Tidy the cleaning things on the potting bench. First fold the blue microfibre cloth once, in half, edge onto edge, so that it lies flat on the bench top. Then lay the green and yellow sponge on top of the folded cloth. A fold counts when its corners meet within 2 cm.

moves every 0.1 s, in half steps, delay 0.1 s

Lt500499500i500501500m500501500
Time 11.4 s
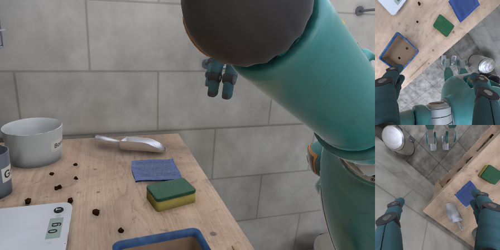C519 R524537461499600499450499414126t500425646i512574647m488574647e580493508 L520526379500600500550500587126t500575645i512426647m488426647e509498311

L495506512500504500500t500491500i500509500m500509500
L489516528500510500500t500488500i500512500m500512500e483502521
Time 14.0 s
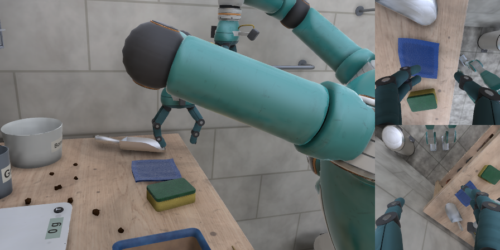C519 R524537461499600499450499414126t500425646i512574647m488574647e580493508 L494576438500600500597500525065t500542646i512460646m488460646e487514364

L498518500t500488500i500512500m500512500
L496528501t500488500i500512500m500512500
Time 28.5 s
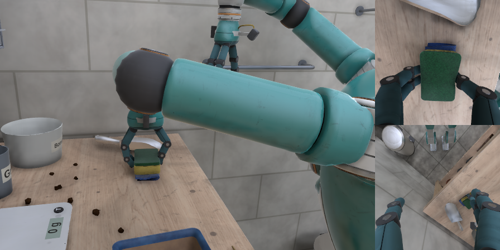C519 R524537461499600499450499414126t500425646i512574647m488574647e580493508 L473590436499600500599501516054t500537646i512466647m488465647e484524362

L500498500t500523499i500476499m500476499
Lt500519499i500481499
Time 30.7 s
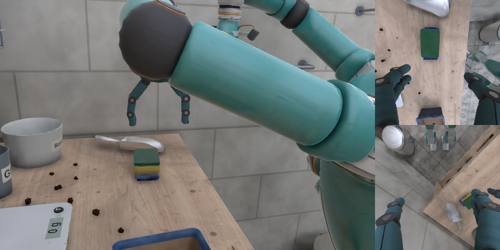C519 R524537461499600499450499414126t500425646i512574647m488574647e580493508 L483558425500600500599500516105t500562646i512440647m488439647e489509350

hold
hold
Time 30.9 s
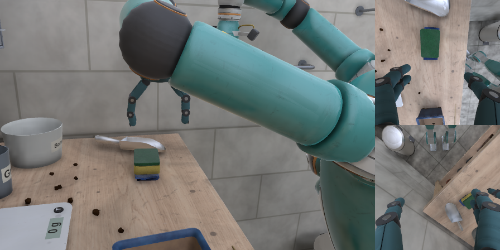C519 R524537461499600499450499414126t500425646i512574647m488574647e580493508 L483558424500600500599500516105t500562646i512440647m488439647e489509350

done
